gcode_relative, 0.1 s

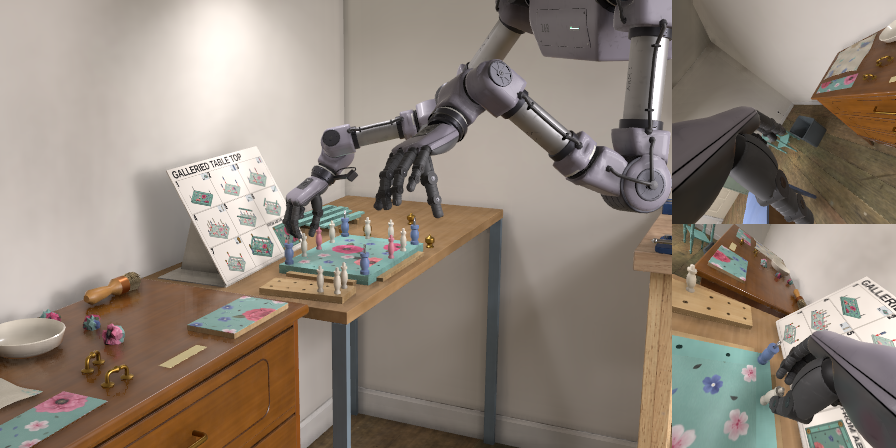R 491 -517 84, 4 0 -100, 94 35 4, 24, tips 15 27 124, 22 66 125, 5 66 125, -11 40 65, -27 38 58. L 466 288 316, 12 34 -93, -88 -40 -26, 96, tips 15 12 123, 26 -105 124, 5 -106 125, -16 -106 122, -40 -102 103. Base. Camera 866 1571 604, -21 -95 -23, -98 22 -1

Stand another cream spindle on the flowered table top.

T1 G91 G1 X1.1 Y15.1 Z10.3 A0.0 B0.5 C0.0 S24.2
